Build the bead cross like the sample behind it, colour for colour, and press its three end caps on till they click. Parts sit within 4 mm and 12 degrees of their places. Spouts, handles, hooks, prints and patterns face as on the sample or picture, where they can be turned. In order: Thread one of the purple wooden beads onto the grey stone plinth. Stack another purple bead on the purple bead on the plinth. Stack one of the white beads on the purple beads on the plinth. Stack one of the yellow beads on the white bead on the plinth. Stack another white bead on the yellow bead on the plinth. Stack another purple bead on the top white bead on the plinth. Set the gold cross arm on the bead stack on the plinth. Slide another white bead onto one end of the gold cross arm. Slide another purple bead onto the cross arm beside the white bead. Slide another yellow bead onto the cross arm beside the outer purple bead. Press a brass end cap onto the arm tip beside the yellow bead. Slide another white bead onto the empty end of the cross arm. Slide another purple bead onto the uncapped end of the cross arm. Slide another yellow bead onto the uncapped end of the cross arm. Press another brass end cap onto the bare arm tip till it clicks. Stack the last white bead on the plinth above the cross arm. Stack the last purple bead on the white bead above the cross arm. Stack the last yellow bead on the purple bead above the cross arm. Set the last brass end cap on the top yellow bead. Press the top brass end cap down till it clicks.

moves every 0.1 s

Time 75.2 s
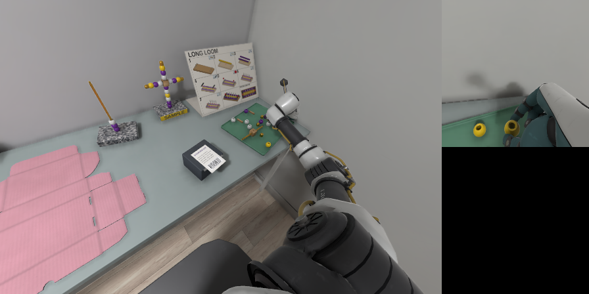C549 R590618413486581557597499524008t515530624i515562625m507543570r491540562l479540556e587595301 E465541

R450478489500486500500t501513497i501488497m500500497r500500497l500500498
R450479489500486501500t501512497i502489497m500500497l500500498
R449480488500486501500t501510497i502490497m500500497r499500497l500500498
R449481488500487500500t501507498i501492498m500500497l500501498
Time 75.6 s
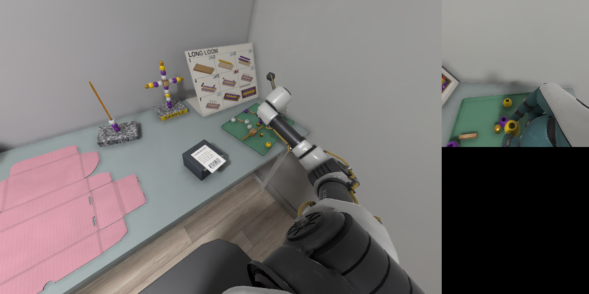C549 R568610408475581553590500543008t515530624i516563625m507543567r490540559l479540554e589594300 E465541

R449481489500487500500t500505499i500495499m500500497r500501498l500501498
R448481490500486500500t500504499i500496499m500501498
R448482490500486500500t500503500i500497499m500501501r500501500l500500501
R449483489500486501500t501502500m500500503r500501502
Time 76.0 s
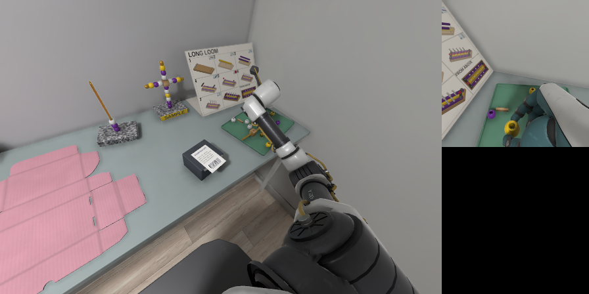C549 R548603405466581548581499558010t515529624i515564625m507544565r490541558l478541552e578602303 E465541

R448483489500486501500i500498500m500500504r500500503l501499503
R449483489500487500500t500501500i500499500m500500504r500500503l501499503
R449484490500487500500r500499503
R449484490500487500500m499500503l500500502
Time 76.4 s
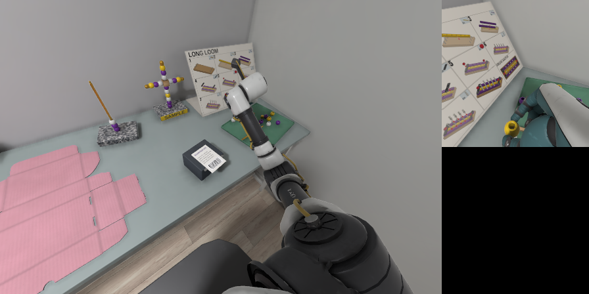C549 R523596400456581539566500575011t515528625i515564626m507544569r490541562l479540556e560609307 E465541

R448484489500486500500r500499502
R448485489500486500500m500500502l500500502
R449485489500487501500t500501500i500499500m500500502r500500502
R449485489500487501500
